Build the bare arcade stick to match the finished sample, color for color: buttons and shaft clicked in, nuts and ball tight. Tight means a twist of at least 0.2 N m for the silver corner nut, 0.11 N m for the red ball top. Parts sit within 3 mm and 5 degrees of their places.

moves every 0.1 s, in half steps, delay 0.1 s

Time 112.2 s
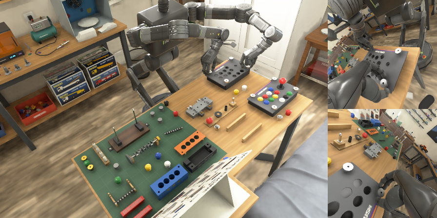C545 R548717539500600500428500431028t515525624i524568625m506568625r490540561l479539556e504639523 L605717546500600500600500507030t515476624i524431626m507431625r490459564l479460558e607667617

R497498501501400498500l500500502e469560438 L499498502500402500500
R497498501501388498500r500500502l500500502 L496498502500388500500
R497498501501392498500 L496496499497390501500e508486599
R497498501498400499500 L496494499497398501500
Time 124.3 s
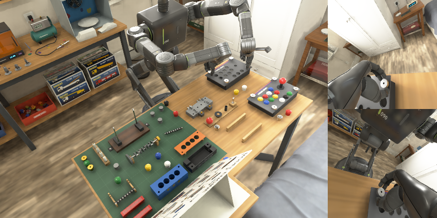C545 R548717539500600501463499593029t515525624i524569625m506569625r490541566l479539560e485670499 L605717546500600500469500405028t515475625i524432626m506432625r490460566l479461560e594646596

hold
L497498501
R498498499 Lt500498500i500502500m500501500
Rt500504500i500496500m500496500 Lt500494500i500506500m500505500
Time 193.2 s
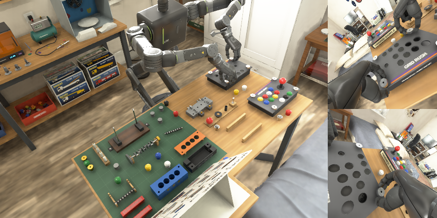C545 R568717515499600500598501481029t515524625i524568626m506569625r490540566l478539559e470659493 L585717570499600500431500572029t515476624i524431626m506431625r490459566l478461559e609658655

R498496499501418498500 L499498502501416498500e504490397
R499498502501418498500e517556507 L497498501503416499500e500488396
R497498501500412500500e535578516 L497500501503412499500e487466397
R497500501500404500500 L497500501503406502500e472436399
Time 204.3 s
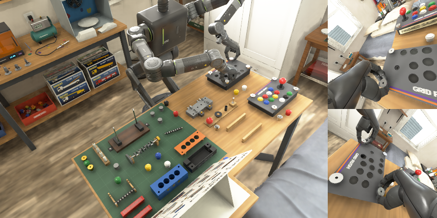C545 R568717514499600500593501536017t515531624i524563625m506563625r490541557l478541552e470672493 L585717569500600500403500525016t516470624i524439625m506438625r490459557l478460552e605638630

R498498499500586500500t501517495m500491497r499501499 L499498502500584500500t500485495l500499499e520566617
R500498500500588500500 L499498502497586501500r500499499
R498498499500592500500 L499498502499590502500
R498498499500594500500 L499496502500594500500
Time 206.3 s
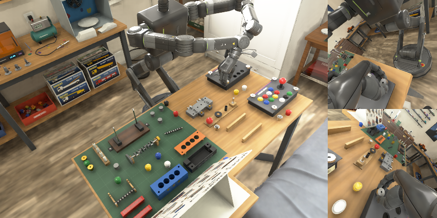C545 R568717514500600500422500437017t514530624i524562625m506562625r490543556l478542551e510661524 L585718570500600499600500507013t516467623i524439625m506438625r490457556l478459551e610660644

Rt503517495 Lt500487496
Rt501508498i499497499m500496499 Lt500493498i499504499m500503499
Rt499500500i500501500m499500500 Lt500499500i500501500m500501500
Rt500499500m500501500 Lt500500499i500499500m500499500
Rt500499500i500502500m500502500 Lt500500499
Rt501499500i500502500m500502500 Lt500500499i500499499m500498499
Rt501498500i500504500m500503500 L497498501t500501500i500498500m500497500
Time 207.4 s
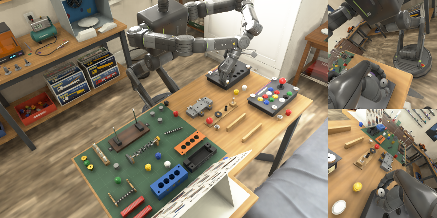C545 R568717514500600500423500437028t515524624i524568625m506568625r490542560l479540554e510661524 L585717569499600500600501508029t515475624i523431625m506431625r490458560l479461555e610660643

Rr500498504l501498503 Lr500502503l500500502
Rl501499503 Lr500502503l500500502
R497500501500474500500 L497498501500474500500t500500499r500500502
R497500501500434500500r500501502 L497498501500434500500r500500502l500500502
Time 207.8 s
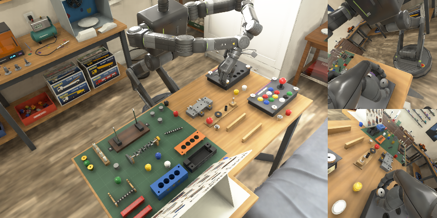C545 R568717514500600500423500436029t515524625i524568625m506569625r490540565l479538558e510661524 L585717569500600500600500509029t515475625i524431625m506431625r490460564l479461558e610660643

R496498499500404500500l500500501e449484439 L497498501500404500500
R494498501500396500500 L496498502500394500500
R497498501501398498500 L497498501498398499500e482494577
R497498501501404498500e437490443 L498498499498404499500
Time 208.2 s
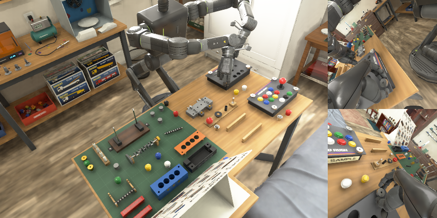C545 R568718514500600500478500402029t515525625i524568625m506569625r490540566l479538559e502658513 L585718570500600500574500568029t515475624i524431625m506431625r490460566l479461560e609661658

R497498501500410500500 L498498499497410501500
R497498501500418500500 L496498499499416502500i499500500
R498496499500420500500 L496498502500418500500
R498496499501422498500 L497498501500420500500
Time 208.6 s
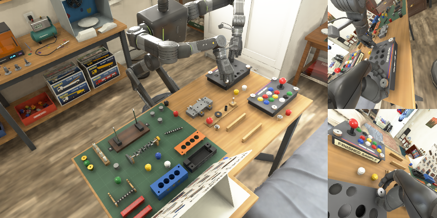C545 R568718514499600500540500408029t515525625i524568625m506569625r490540566l479538559e489656503 L585718569500600500521500598029t515475624i524431625m506431625r490460566l479461560e605660668

R496498499501420498500 L498498499500420500500
R496500499500420500500 L497498498500418500500
R498498499500412500500e446510473 L498498499500412500500i501499500
R498498499503408499500l501501500 L498498499500406500500
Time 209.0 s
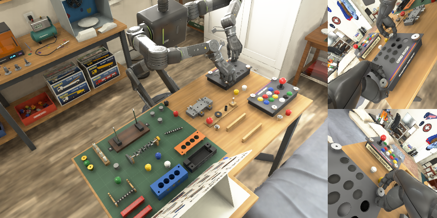C545 R568718514499600500583500444029t515525625i524568625m506569625r490540566l478538559e477658496 L585718570500600500464500593029t515475624i523432625m506431625r490460566l479461560e606660667

R498498499503410499500 L498496499501408498500
R498496499501416498500 L498496499501414498500e515480399
R498496499501420498500 L498498499501418498500
R498496499501420498500 L499498502503418499500
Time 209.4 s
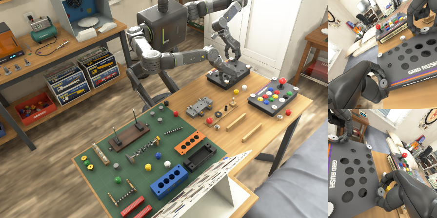C545 R568717514499600500600501503029t515525625i524568625m506569625r490541566l479539559e469660492 L585717569500600499417500555029t515475624i524431625m506431625r490460566l479461560e609657650

R497500501501420498500e517560504 L497500501503418499500e498490400
R498498499500414500500e536578515 L497500501502412501500e488466400
R497500501500404500500 L497498501502404501500e473434400
R497500501500396500500 L497498501503398499500e461416404
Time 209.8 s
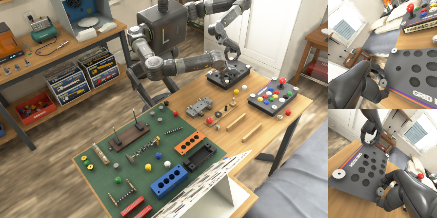C545 R568717514499600500582501558029t515525625i524568625m506569625r490541566l479539559e472671493 L585718569500600499400500498029t515475624i524431625m506431625r490460566l479461560e609654631

R499496502498392499500 L499498502503394499500i499500500e458424419
R498496503501410498500 L499496502502410501500e465452440
R498498503500450500500 L499496502500448500500t500498500i500501500m500501500
Lt501494499i500503499m500503499r500499498l500500498
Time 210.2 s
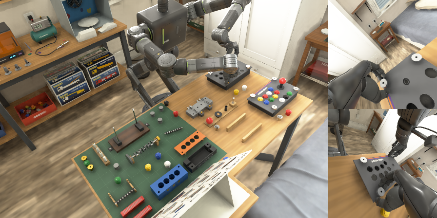C545 R568717514500600501529499596029t515525625i524568625m506569625r490541566l479539559e488674502 L585718569500600500421500438029t515475624i523431625m506431625r490460566l479461560e602640615

Lt500500501i501500500m500501500r499500500l500500499
Lm500499501r500500501
R497498501500500500500t500503500i500499500m500498500 Lt500503501i500500501m500501501r500500501l500500501
Rt500506500i500496500m500495500 Li500504500m500505500
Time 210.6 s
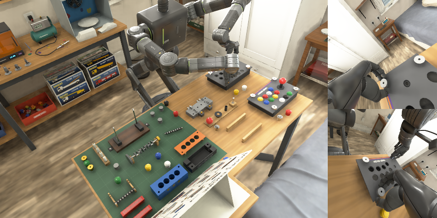C545 R568717514500600500527500596029t515525625i524568625m506569625r490541566l479539559e490674503 L585717569500600500423500436028t515475625i524432625m506432625r490460566l478461559e601639614

Rm500495500 Li500505500m500506500
Rt500505500i500496500m500495500 Li500505500m500506500
Rt500500499i500496501m500499500 Li500505500m500506500
Ri500496500 Li500505500m500500499
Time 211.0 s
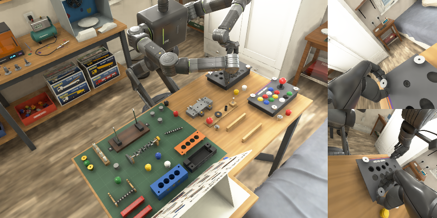C545 R568717514500600500527500596020t515529625i524564625m506564626r490540567l478539559e490674503 L585717570500600500423500436023t515476625i524437625m506437626r490460566l478461560e601639614

Rt501507498i499499499m500496498r500500499 Li500506500m500500499l501500500
Rt501514497i499497498m500493497r500500497l501500498 Li499506500
Rt501515497 Lt500493499i499503499m500504499
Rt501513497i499495499r500500497l501501498 Lt501486497i498507497m500508498r500500497l501500498
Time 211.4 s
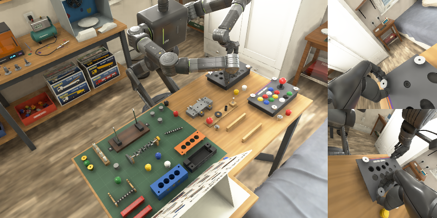C545 R568717514500600500527500596018t515531624i524564625m506564625r490540565l478539558e490674503 L585717569500600500423500436022t515475625i525439627m506437626r490460566l478461560e601639614

Rr500500497l501501498 Lt501480494i498511495m499511496
Rm500493498r500500497l501501498 Li498511496m499511496r500500497l501499497
R497498501500504500500r500500497l500500498 L496498499500506500500t502483495r500500497
R497498501498538499500t502513496i499494498r500500497l500500498 L497498501500538500500m500510496l501500498
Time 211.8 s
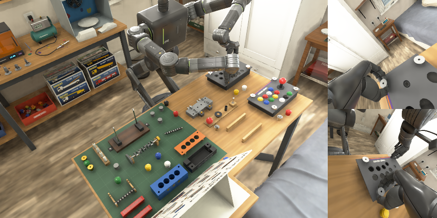C545 R568717514500600500527500596018t515531624i524564625m506563625r490540562l479541555e490674503 L585717569500600500423500436016t515471624i525440625m506439625r490460563l479460557e601639614

R497498501498576499500t502514496l500501498 L497498501500576500500r500500497l500500498e505486532
R497498501500598500500m499493497r500501497l501501498 L497498501500598500500t501486496r500500497l500500498
R497498501501602498500t501516495i499492498m499492497l500501498 L497496501500602500500l500500498
R497498501501598498500t501517495l500501498 L497496501500596500500r500499498l500499498
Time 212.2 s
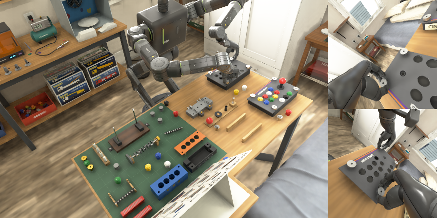C545 R568718514499600499571501570017t515531624i524564625m506563625r490541558l479541553e478675496 L585718569500600500401500484011t517468623i524442625m506441625r491460559l479460554e602637620

R497498501501590498500m500492497r500501499e455466482 L496498502500590500500l500499498e516508588
R500498500500586500500l500500499 L496498502498586499500e520532600
R500498500500586500500e492478497 L496498502498586499500t499485495r499499499l500499498
R500498500500588500500i498492497r499501499 L499498502500586500500e513562617
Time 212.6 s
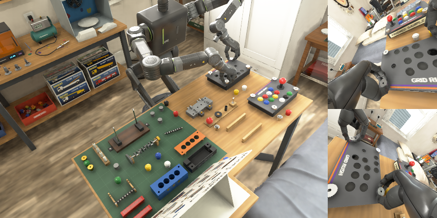C545 R568718514499600500599501514017t515531624i524563625m506563625r490542557l478542551e468669492 L585718569500600500411500545013t517469624i525441625m506440625r491459557l479459552e606640637

R498498499501590498500 L499498502500590500500i498509497m499510497r499499499
R498498499500594500500 L499498502499592502500r500499499
R498498499500594500500 L499498502497592501500t500486496m500509497
R498498499498588499500 L501498503499586502500r500499499
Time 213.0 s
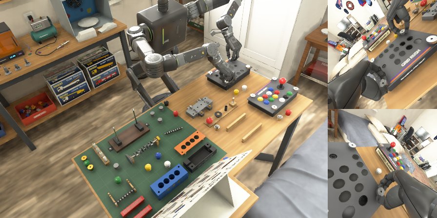C545 R568718514499600501588501453017t515531624i524563625m506563625r490543556l478542551e472667493 L585717569500600501455500589010t517467623i525442625m505441626r490458556l478458551e607651659

R499498497498580499500e560492529 L501498503499580502500m500509496e489508538
R499498497499578502500 L500498500499576502500t499486496i498509498
R498496499499576502500 L500498500497574501500m500510495e503524507
R498496499499576502500t503517494m500493497r500501500e537500525 L503498499500574500500t499486495e508538496
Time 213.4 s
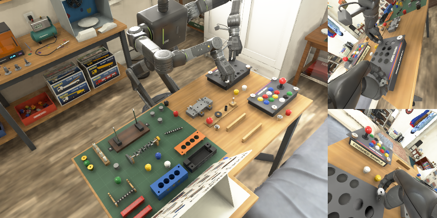C545 R568718514500600500549500413014t514532624i523562625m506561625r490543556l478542551e483666498 L585717569500600500510500599008t518466624i525444625m505442626r490457556l478458551e605653668

R498498499502580501500 L502498501500578500500e511542481
R498498499501588503500e564486552 L500498500500586500500
R498498499501594503500e567466562 L502500501501592503500e517514446
R498496499499600502500e568476567 L500500500502600501500t498485495i497509496m500511496
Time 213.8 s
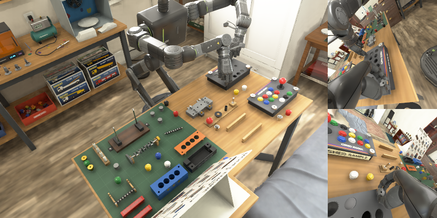C545 R568718514500600501494501400011t513533624i523560624m506559624r490543556l478542551e495666507 L585717570501600500563500578008t519466624i525444626m506442625r490457556l478458551e607659664

R498496499500606500500e562496568 L500500500502604501500
R497498498500608500500i500496499e559490573 L499498497502606501500
R498498496500582500500t505515496m500495498e545482562 L499498497501582503500
R498498496500540500500 L498498499502540501500
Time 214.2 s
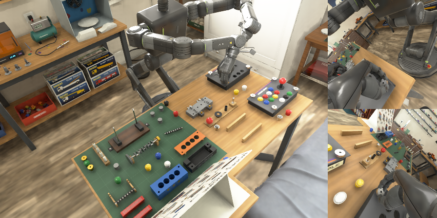C545 R568717515500600500430500429010t512534623i524560624m506559624r490543556l478542551e508662520 L585717569500600499598500518008t519466624i525444625m506442626r490457556l478458551e610660648

hold
hold
Rt503517495i499496499m500494498 L500500500500500500500
hold
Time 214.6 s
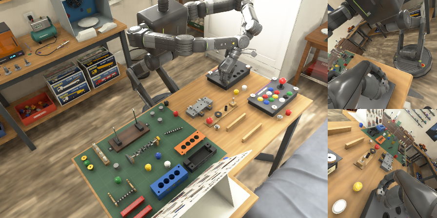C545 R568717514501600499423500436010t514534624i524559624m506559624r490544556l478542551e510660524 L585717570500600500600500508008t519466624i524444625m506442626r490457556l478458551e610660643

hold
Rt502512496i499497499m500495498 Lt498490497i498506498m500507497r500500501
Rt501503499i500499500m500499500 Lt499497499i499502499m500502499
Rt500498500i500501500m500501500r500499501l500500501 Lt499501500i500499500m500499500l500500501
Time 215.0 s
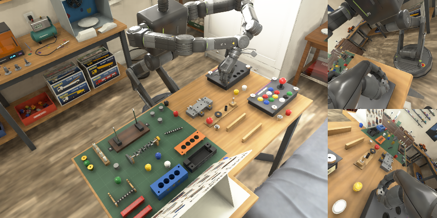C545 R568717514501600499423500436011t513533624i524558624m506559624r490543556l478542551e510660524 L585717569500600499600500508008t519466624i524443626m506442626r490457556l478458551e610660644

Rt501497500i500503500m500503500l500499501 Lt499502500i500497500m500497500r500501501l500501501
Rt501497500i500506501m500504500r500499502l500499502 Lt499504500i500495499m500495499r500501501l500501502
Rt501498500i500506501m500504500l501499502 L497500501t499503500i499496499m500495499r500501502
Rt501496500i500506501m500506501r500499505l501499504 Lt498507500i499493500m500492499r500501505l501501504
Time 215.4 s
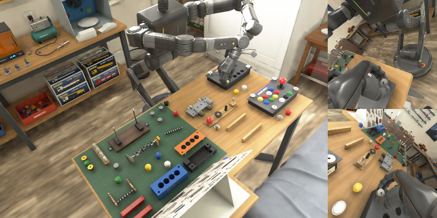C545 R568717514501600499423500436020t514528625i524563625m506563625r490542558l478541553e510660524 L585717569500600499600500508018t519470624i525438625m506437626r490458557l478459552e610660643

Rm500505500r500499505l501499504 Lt497505500m500495499r500501505l501501504
Rm500503500r500499505l501499504 Lt497503500m500497500r500501505l501501504
R496498502i500501500r500499504l501499503 Lr500501504l501501503
Ri500501500 Ll501501503
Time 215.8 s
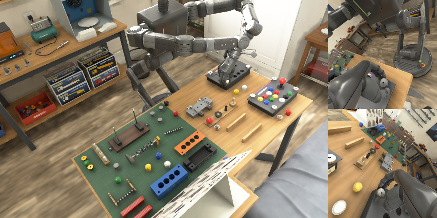C545 R568717514500600500423500436028t515525625i524568625m506569625r490541564l478539558e510660524 L585718569500600500600500508029t516475624i524432626m506431625r490459564l478461557e610660643

Rl501500501
R497498501500492500500 L497498501500492500500
R497498501502462501500 L497498501500462500500
R497498501500432500500l500500501e470494458 L497498501500432500500
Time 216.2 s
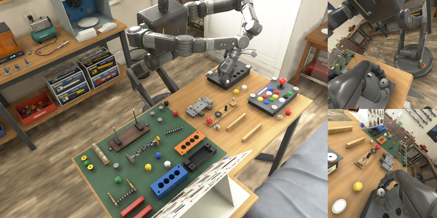C545 R568718514500600500426500433029t515525625i524568625m506569625r490540566l479539559e510660523 L585718569500600500599500513029t515476624i524432626m506431625r490460566l479461560e610660644

R494498501500416500500 L499498502500414500500
R496498502500412500500 L497498501500412500500
R498498499500412500500 L498498499500412500500e485494569
R498498499500418500500 L498498499500418500500
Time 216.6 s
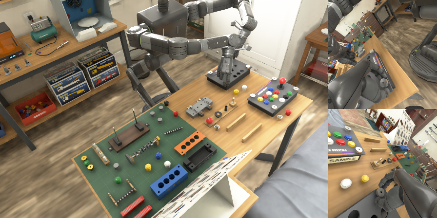C545 R568718514500600500476500403029t515525625i524568625m506569625r490540566l478539560e502658514 L585718569500600500576500565029t515476624i524432626m506431625r490460566l479461560e609661657

R496498499500448500500 L497496501497448501500
hold
hold
L498498499500500500500
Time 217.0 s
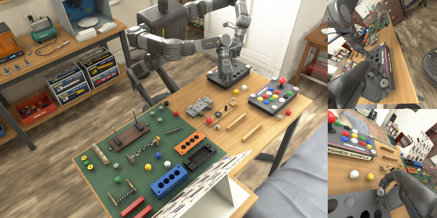C545 R568718514500600500506500400029t515525625i524568625m506569625r490540566l478539560e495655507 L585717569500600499552501585029t515476624i524431626m506431625r490460566l479461560e606660665

hold
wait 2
L496498502
hold
hold
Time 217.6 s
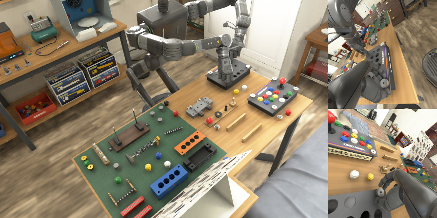C545 R568718514500600500506500400029t515525625i524568625m506569625r490540566l478539560e495655507 L585717569500600499552501585029t515475624i524431626m506431625r490460566l479461560e606660665

Rt500501500 Li500501500m500501500
Rt500506500i500496500m500496500 Lt500496501i500506500m500505500
hold
Rt500506500i500495500m500496500 Lt500495500i499506500m500505500
Rt500506499i500495500m500496500 Lt500494500i499506500m500505500
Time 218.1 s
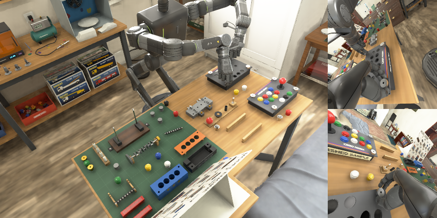C545 R568717514500600500506500400022t515528625i524565625m506566625r490540566l478539560e495655507 L585717569500600499552501585022t515473625i524436626m506435625r490460566l479461560e606660665

Rt500506499i500495500m500496500 Lt500494500i500506500m500505500
Rt500500499i500501500m500495500 Lt500492497i499505498m500503498
Rt500499500i500502500m500495500 Lt502477492i498513495m500511495r500499498l500500498
Rt501508498i499496499m500497499l500500499 Lt504466484i496518492m499517492r500500497l501500497
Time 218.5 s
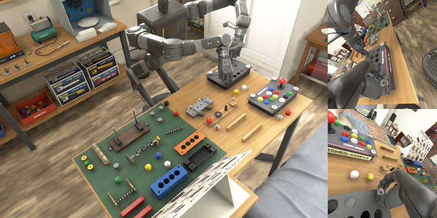C545 R568717514500600500506500400015t515531624i524561625m506561625r490540566l478539560e495655507 L585717569500600499552501585013t515468625i524441626m506440625r490460566l479461560e606660665

Rt502522493i498488497m500493496r500500498l501500497 L497498501501500498500t505465483i496520492m499517492r500500497
Rt502522493m499493496r500500497 Lt505469486i497517493m500513494r500500497l501499497
R497496501501516498500t503524491i498487496m499492496r500500497l501501497 L496496499500516500500t504476491i499515495m501509496r500500497
R498498499501542498500t504527489i498488495m500491496r500500497l501501498 L492498502502542501500t504473488i498518493m501508496r500500497l500500498
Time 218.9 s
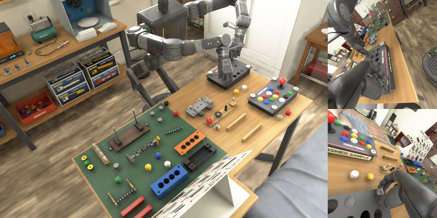C545 R568717514500600500506500400010t514533624i524559625m506558623r490540564l479539558e495655507 L586717569500600499552500585006t514465623i523440626m505446623r490460562l479461556e606660665

R497498498500562500500t505529487i497485494m500490495r500500497l500500498 L493498503502562501500t506470486i496519492m500510495r500500497l500500498
R497498498500568500500t507532485i496484493m500489494r500500497l500500498 L492498502500568500500t508468485i494522491m499512494l500500498
R498500496500568500500t508533485i496483493m500488494r500500497l500500498 L492500502500568500500t509474487m499508496r500499498l500499498e511498447
R497498498500566500500i497482493r500501497l500501498 L494502506500568500500i493524491m500508496r500499498l500499498
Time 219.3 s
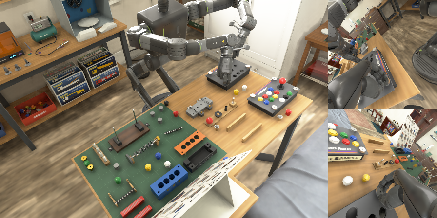C545 R568717515500600501470501405006t509536623i524559625m506555623r490540560l479540555e501659513 L585717569500600499579501562000t508453619i527439627m505451621r490460558l479461554e608661658

R498498499499568502500t512532485l500501498e536514546 L497502505503570499500t511478489i493525490
R502496501498568499500t512524488i495482493m498490495l500501498e540498551 L498504506503570499500m501510494r499499499l500499499
R503496507498552499500t508517492m497485493r500501499 L501502506503552499500t510479489i494524490m500513493r499499499
Rt508516491l500501499e516494523 L503502509502526501500i503519492r500498499l500499499
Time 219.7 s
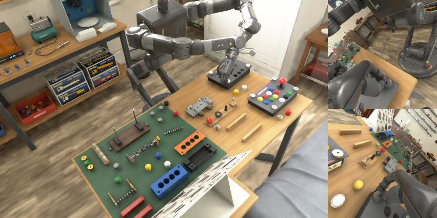C545 R567718513500600501430500428000t511552617i522548622m507557624r490541557l479541552e508661521 L584717568500600499598500519000t510450619i516445625m504447623r490458557l479459552e610660646

R501496506500506500500t509517490m500483491r499501499l500501499 Lm503510495
Rt508517490i499494497m500483491r499501499 L504500508t503493496r500499500
Rr500501499 Lt503495498
Rt504486506i504512504m502501500r500500502l500499502 Li495515493
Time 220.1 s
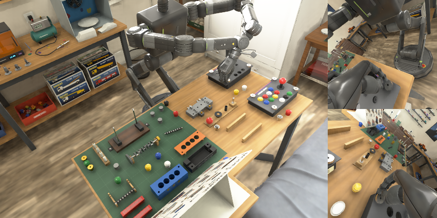C545 R567717514500600500423500437000t511553618i520545621m504557625r490542556l478542551e510660524 L584717569499600499600501508000t515436612i524450624m505459618r490457556l479458551e610661644

Rt505482506i503514504m503502500r500498510l501497509 Lt503496498m500501500
Rt504477506i502518504m502507500 Lt502508504i497506497m501495503r500501502l500501501
Rt503472505i502522503m501512499 Lt500528510i497490501m501481506r500502506l500501503
Rt504469505i501515501m501512500 Lt499538511i498477502m501472507l500501505
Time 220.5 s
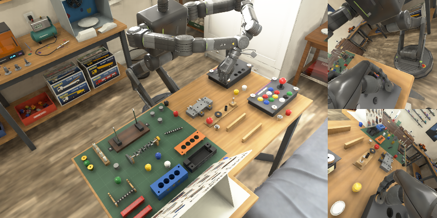C545 R567717514500600500423500437000t512549620i522557624m505560625r490540564l479539558e510660524 L584717569499600500600501508000t516437614i526452624m504458619r490457556l478459551e610661644

Rt503467504 Lt498538511i500477502m500474506l500501505
Rt502464505i501503500 Lt498537511i501480503r500500502l500501502
Rt500462505 Lt499529506m501486502r500500502l500500502
Rt495464503 Lt501525504i500498500m501495501r500500502
